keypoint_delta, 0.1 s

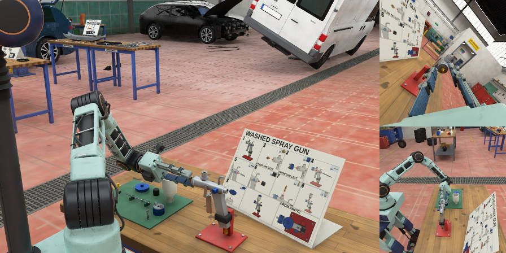R -10 568 1201, 80 0 -60, -31 -86 -41, 37. Base. Camera 743, 0 31 95, 100 0 0

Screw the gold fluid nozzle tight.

R500499500488469485511533515
